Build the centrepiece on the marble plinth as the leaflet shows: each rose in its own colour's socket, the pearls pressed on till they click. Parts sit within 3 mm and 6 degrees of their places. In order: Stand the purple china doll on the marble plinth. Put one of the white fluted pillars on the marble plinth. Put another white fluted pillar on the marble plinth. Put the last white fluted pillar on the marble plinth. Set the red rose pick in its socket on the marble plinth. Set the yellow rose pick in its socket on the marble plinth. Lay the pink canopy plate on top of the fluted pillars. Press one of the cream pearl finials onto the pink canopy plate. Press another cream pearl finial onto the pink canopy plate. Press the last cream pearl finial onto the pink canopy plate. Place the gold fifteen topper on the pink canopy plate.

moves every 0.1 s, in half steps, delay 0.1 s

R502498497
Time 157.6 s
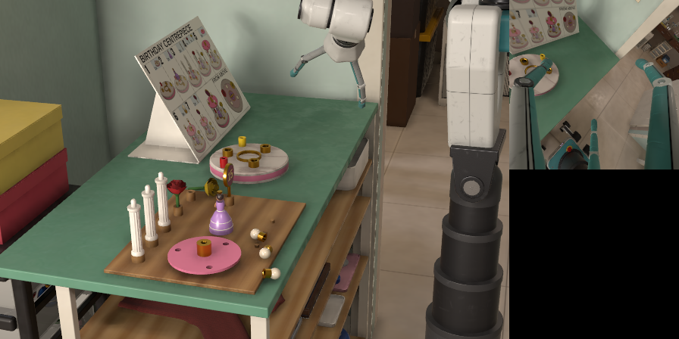C524 R548644707498561580600497505175t500404700i583548700m417548700e561536710

R498498492499496495500t500506500i495497500m505497500
R492500486495488488500t500512500i490494500m510494500
R481502473491476476500t500512500i490494500m510494500
R471504462485460463500t500511500i491495500m509495500
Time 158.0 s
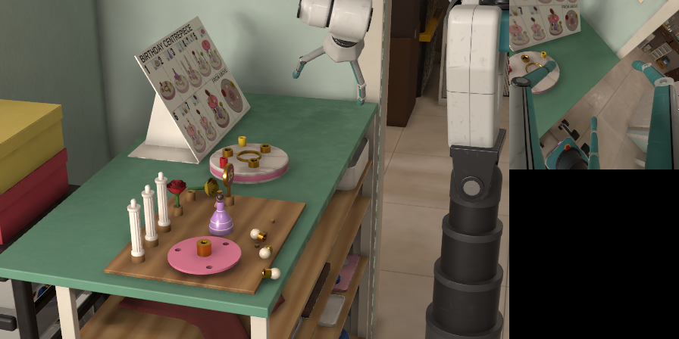C524 R546644705497562578599491511156t500416700i573542700m427542700e560537711

R462506450482446452500t500511500i490495500m510495500
R454508443478434446500t500511500i491495500m509495500
R451510437477428445500t500511500i491495500m509495500
R448510435478422446500t500511500i491494500m509494500e487532539
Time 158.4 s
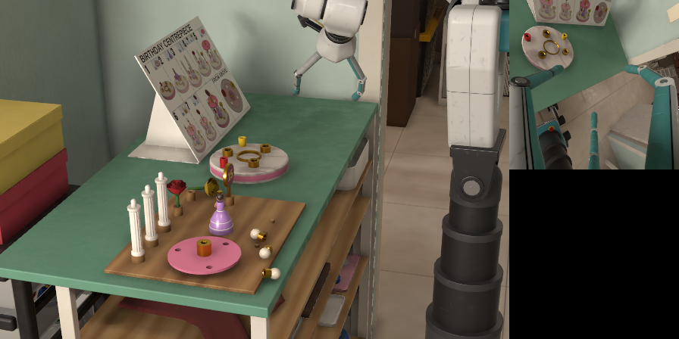C524 R539646696492572569584468543129t500430700i562536700m438536700e558541717

R448510435479418448500t500511500i491494500m509494500
R448508435482416452500t500511500i490494500m510494500
R448510435482414455500t500511500i490495500m510495500
R448510435485410459500t500511500i490495500m510495500
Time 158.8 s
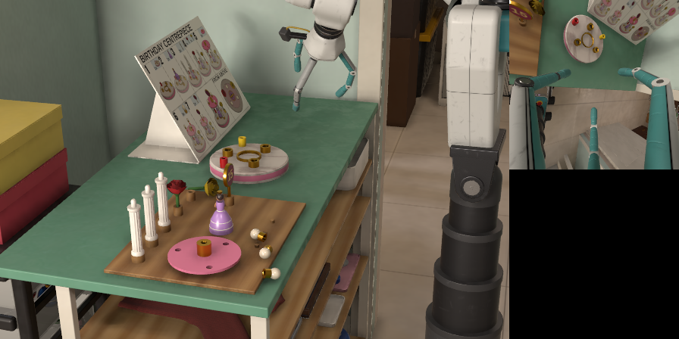C524 R531648687487581557551457574103t500443700i551529700m449529700e556545721

R449512437487408462500t500512500i490494500m510494500
R450510436488406465500t500512500i490494500m510494500e487536527
R450512436489406471500t500512500i490494500m510494500
R448512435492404474500t500512500i489494500m511494500
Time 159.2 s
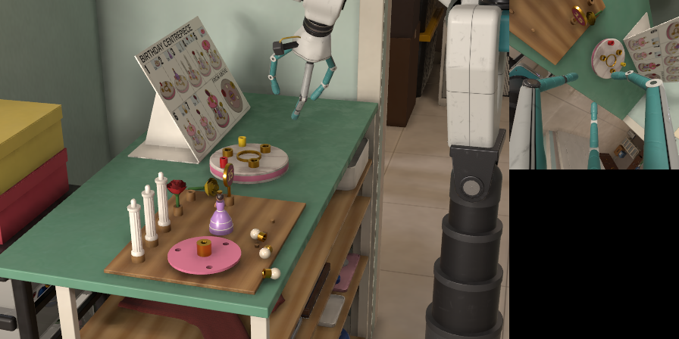C524 R521651675480590540492458590069t500461700i536521700m464521700e552553726

R447514436493402480500t500512500i489494500m511494500
R449514437494402483500t500506500i489494500m511494500
R449514437496402486500t500506500i495497500m505497500
R449512437498400492500i495497500m505497500e490540522
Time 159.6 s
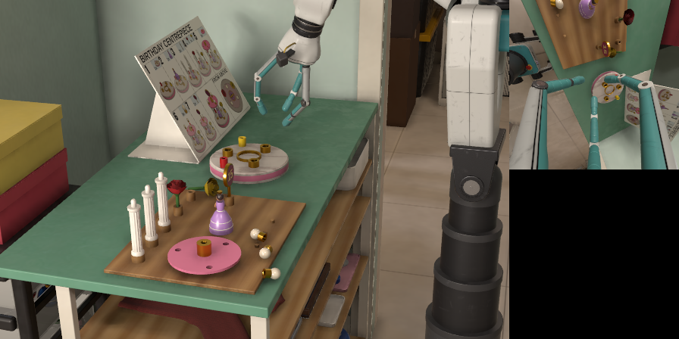C524 R513654665473593525448464577044t500472700i524514700m476514700e550558729

R448514435500400496500t500511497i489493496m511493496e489538519
R448514435500400500500t500501500i498499500m502499500e490540517
R447516436502400504500e489542519
R449516437504400509500
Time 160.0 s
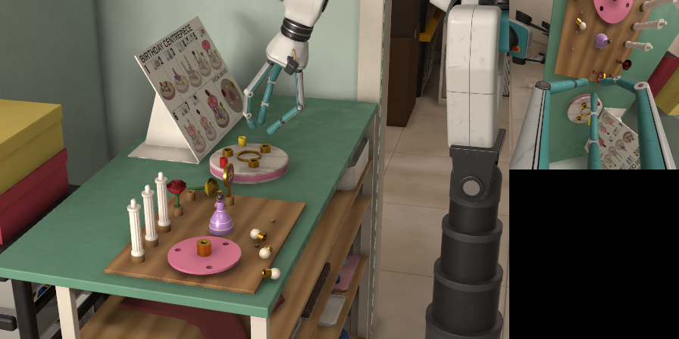C524 R504656654467594508414467538030t500478699i518511699m482511699e548564731

R449514440506404513500t500499500
R454514440507410516500
R460512449507422516500
R468510460505440515500
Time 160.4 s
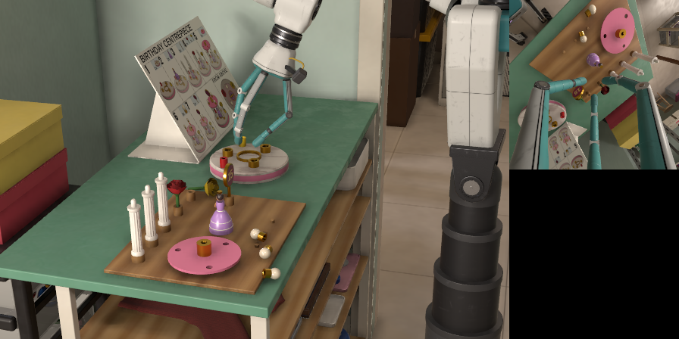C524 R495659643461591491410460485036t500476700i521512700m479512700e545572732

R478506473503460511500
hold
R498500492
hold
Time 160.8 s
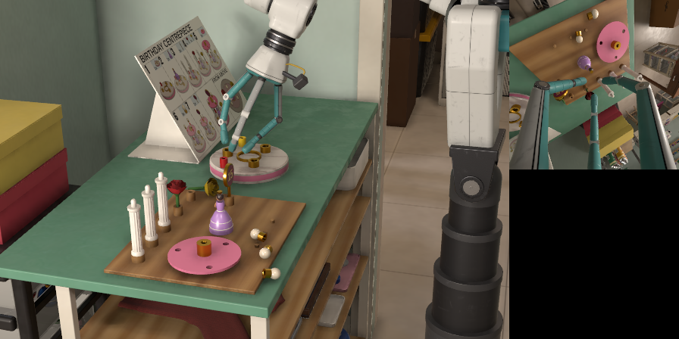C524 R492660639459590485416456469036t500476700i521512700m479512700e545575733

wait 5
R503498495
hold
hold
hold
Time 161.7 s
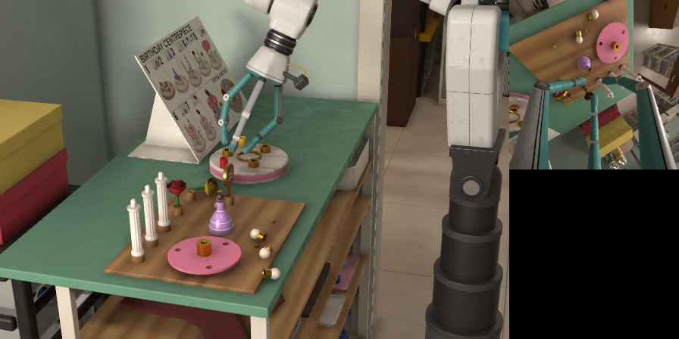C524 R492660639459590485416456469036t500476700i521512700m479512700e545575733

R500498496500498500500
R496494495500494500500
R487496495501486498500
R475518492501472498500
R464546490501460498500
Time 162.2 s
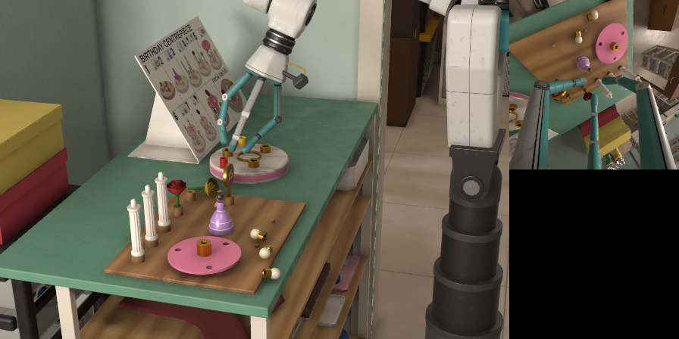C524 R492660639459590484417456466036t500476700i521512700m479512700e545575734

R459574490500454500500
R461586491499456502500
R472578493499466502500e491570511
R483560493499478502500e494548506
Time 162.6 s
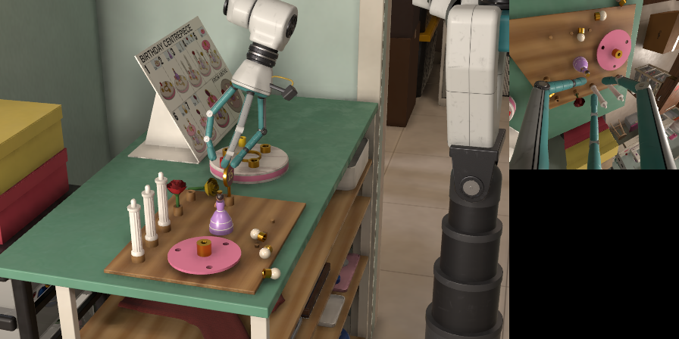C524 R485671637465590474427457446036t500476700i521512700m479512700e543589736

R491536495
hold
hold
R502500497
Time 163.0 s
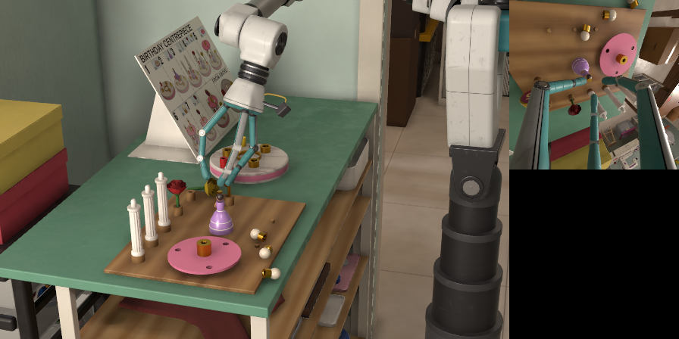C524 R484677636467590471431456442036t500476700i521512700m479512700e542592736

hold
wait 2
R501516498499500502500
R501534498
R501558498
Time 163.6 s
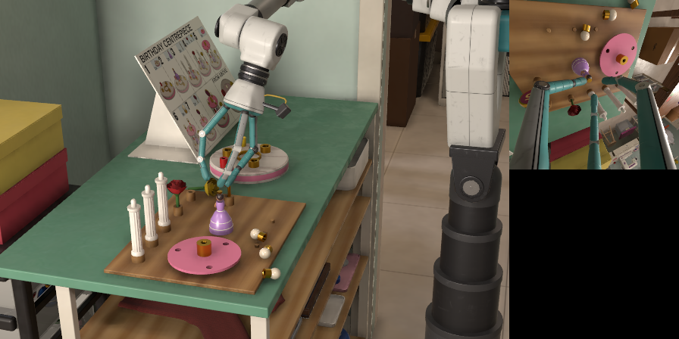C524 R484679636466590471432456442036t500476700i521512700m479512700e542593736

R501572498t500503500i497498500m503498500
R501568498t500505500i495497500m505497500
R502552497t500505500
R501532498t500501500i498499500m501499500
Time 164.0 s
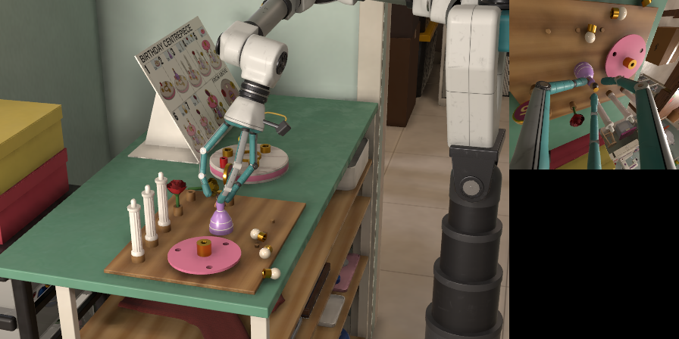C524 R484688636466590471432455442030t500479699i518511700m482511700e541598736

Rt500505499i493496498m507496498
Rt500502500i498499500m502499500
Rt500503500i496497499m504497499
Rt500506498i492495497m507496497
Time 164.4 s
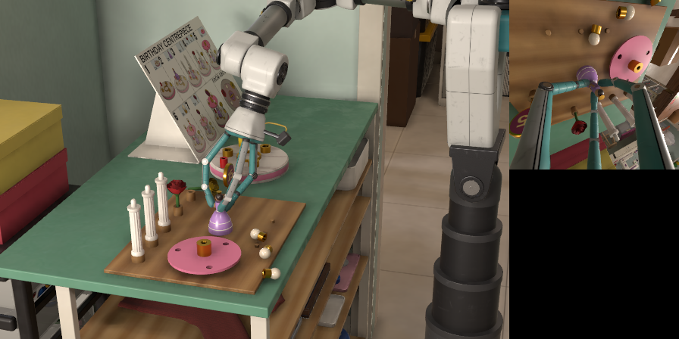C524 R484692636466589471432455442018t500484699i513508699m487508699e541600735

Rt500507498m508495497
Rt500507498i491494497m509495497
Rt500505499
Rt500505499i491494497
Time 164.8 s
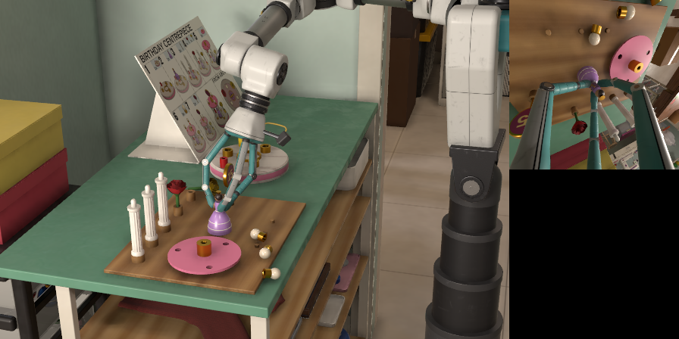C524 R484692636466590471432456442015t500486698i512507699m488507698e541600735

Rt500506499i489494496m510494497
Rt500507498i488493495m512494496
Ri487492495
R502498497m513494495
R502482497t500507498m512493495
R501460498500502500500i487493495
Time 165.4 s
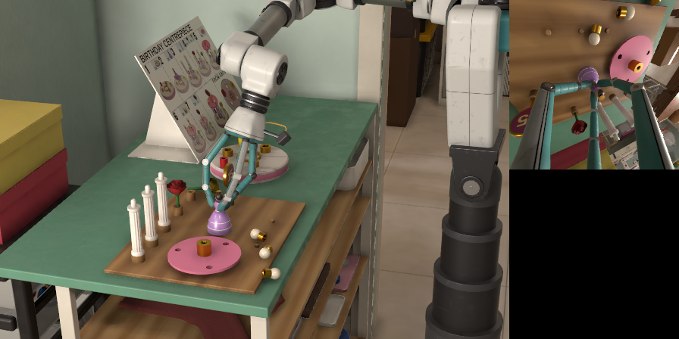C524 R484692636466590471432456442012t500488697i512507699m489506699e541600735

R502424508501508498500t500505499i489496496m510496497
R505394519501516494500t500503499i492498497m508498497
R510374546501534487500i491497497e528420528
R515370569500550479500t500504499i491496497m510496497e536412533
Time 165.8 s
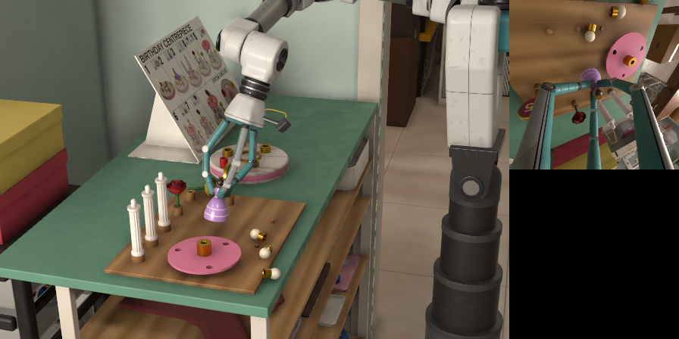C524 R484680638466590473428457446012t500488698i511506699m489506698e543591737

R518384596501570475500t500506498i490495496m511495496
R519404611502582473500t500507498i489494496
R521430619503590474500
R521448623506592478500
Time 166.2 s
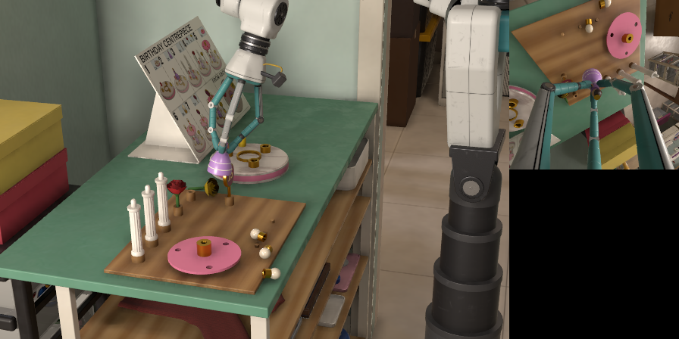C524 R486664652470594483410466471011t500488698i511506698m490506698e548581742

R521466623507594483500
R521480623510596487500m510494496
R521494623511598490500e532466521
R520504625513598494500
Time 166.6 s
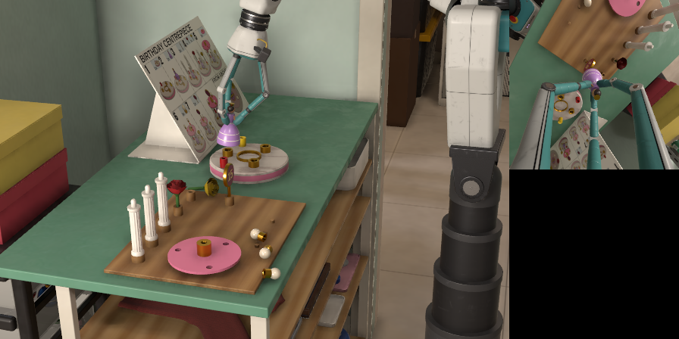C524 R490658673476597500405476520011t500489698i511506698m490506698e555574747

R518514624514596499500
R518528624516596505500
R518544624516596509500
R519560622518594513500
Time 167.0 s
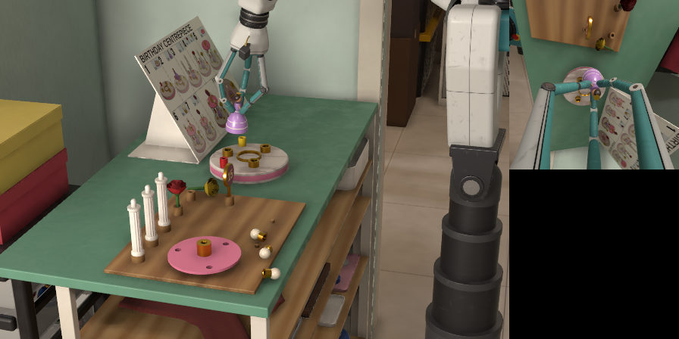C524 R493660695483597518427475564011t500489698i510506698m490505698e559570750

R518582612518584513500e500522512
R514596594518572513500
R511592564513550510500
R507576536508530507500
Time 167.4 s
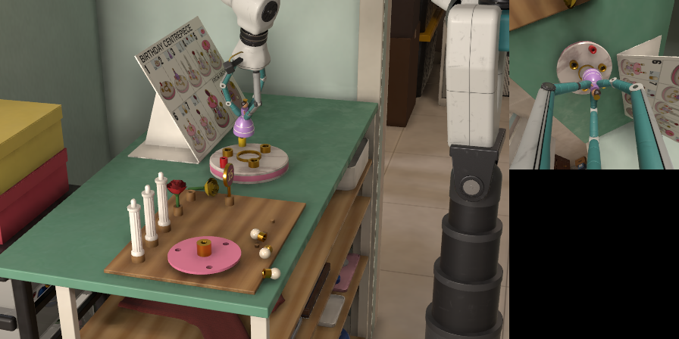C524 R496672715489594534467465587011t500489698i510506698m490505698e559573752

R505548515504514505500
R502524504
hold
hold
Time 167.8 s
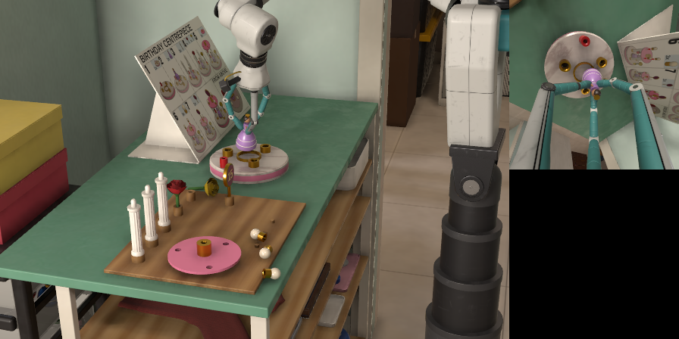C524 R497682720491592538480461590011t500488698i510506698m490505698e557578752

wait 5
R501496498
hold
hold
R501494498494500499500
R500494500486500496500
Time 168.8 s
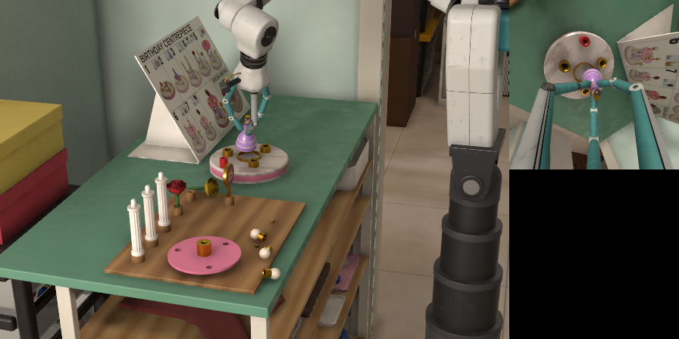C524 R497682720491592538480461590011t500488698i510506698m490505698e558578752

R501494503476500493500
R501494505470500492500
R501494505470500492500
R502494504475500492500
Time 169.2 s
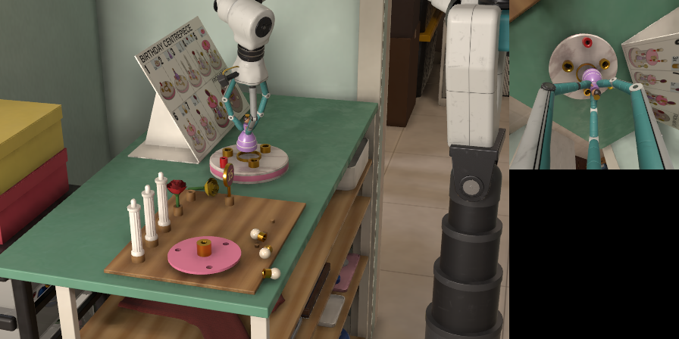C524 R497682720494596526479473594011t500488698i510506698m490505698e561580757

hold
hold
hold
hold
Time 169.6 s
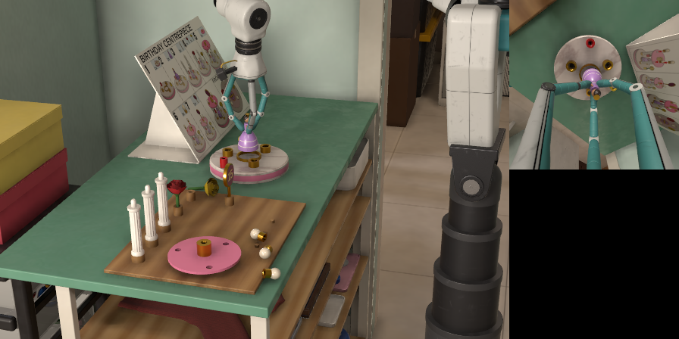C524 R497682720497598518478482596011t500489698i510506698m490505698e565582761

R501496498
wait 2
R501500498499502502500
R501504498497502501500
R502510497496502500500
R502512497
